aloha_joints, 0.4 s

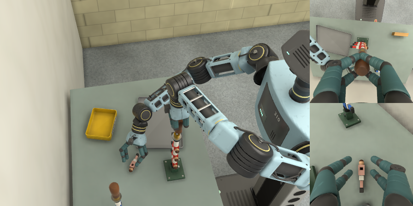R joints 49 31 -64 64 86 -46 44, 609 -114 66, 31 56 -77, 87 -49 0, 42, tips 18 -29 131, 19 29 131, -19 29 131, -19 -29 131. L joints 123 1 -106 78 -53 83 164, 428 -71 371, -3 -3 -100, -7 100 -2, 0, tips 21 2 127, 19 -8 130, -19 -5 128, -19 6 129. Torso joints 721. Base. Camera 615 596 1403, -9 -60 -80, -99 17 -1
[2.138, 0.017, -1.856, 1.360, -0.922, 1.444, 2.861, 0.00, 0.021, 0.002, 0.127, 0.019, -0.008, 0.130, -0.019, -0.005, 0.128, -0.019, 0.006, 0.129, 0.861, 0.537, -1.110, 1.111, 1.506, -0.803, 0.760, 0.37, 0.018, -0.029, 0.131, 0.019, 0.029, 0.131, -0.019, 0.029, 0.131, -0.019, -0.029, 0.131, 0.721, 0.000, 0.000, 0.000]

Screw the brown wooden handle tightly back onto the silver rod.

[2.142, 0.016, -1.852, 1.354, -0.919, 1.451, 2.859, 0.00, 0.018, -0.019, 0.112, 0.019, 0.031, 0.097, -0.019, 0.031, 0.098, -0.019, -0.031, 0.098, 0.823, 0.462, -1.091, 0.972, 1.538, -0.767, 0.637, 0.38, 0.018, -0.030, 0.131, 0.019, 0.029, 0.131, -0.019, 0.029, 0.131, -0.019, -0.030, 0.131, 0.721, 0.000, 0.000, 0.000]
